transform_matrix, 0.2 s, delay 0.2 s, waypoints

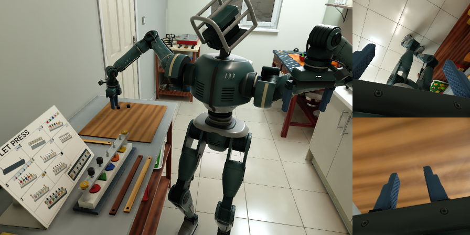R 72 -620 102, 1 1 -100, -96 -28 -1, 40. L 336 351 424, 0 0 -100, 50 -86 0, 110. Base. Camera 1129 290 740, -80 -38 -47, -44 90 3
right matrix: 0.284 -0.959 0.008 0.072 -0.959 -0.284 0.006 -0.620 -0.004 -0.010 -1.000 0.102; gripper: 0.040
left matrix: 0.864 0.503 -0.004 0.336 0.503 -0.864 -0.003 0.351 -0.005 0.000 -1.000 0.424; gripper: 0.110
base: 0.000 0.000 0.000

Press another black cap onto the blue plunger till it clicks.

right matrix: 0.259 -0.966 0.002 -0.014 -0.966 -0.259 0.009 -0.673 -0.008 -0.004 -1.000 0.082
left matrix: 0.868 0.497 -0.004 0.336 0.497 -0.868 -0.008 0.351 -0.008 0.005 -1.000 0.425
